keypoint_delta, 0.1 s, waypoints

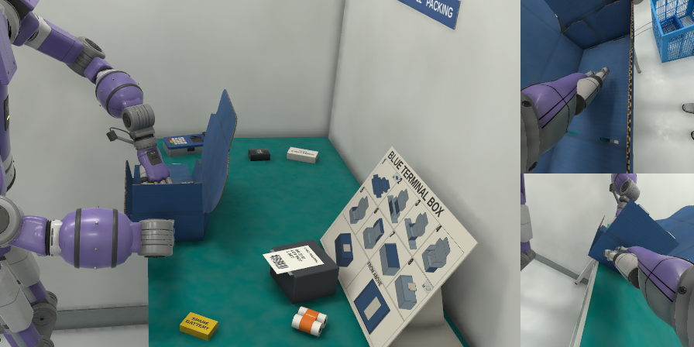R -190 801 1131, -2 96 27, -7 -27 96, 34, tips 48 97 88, 26 142 99, 4 151 105, -18 145 98. L -258 816 1449, -13 98 13, -67 -18 72, 29, tips 56 -104 74, 26 -143 97, 4 -153 102, -18 -145 97. Base. Camera 1646, 3 45 89, 100 -6 0

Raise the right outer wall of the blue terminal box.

R502471500502501498503498506t500501500i500500500m500502498r500500500 L501506499501499496482496518t499500500i500500501m501509509r501500500 B501500500
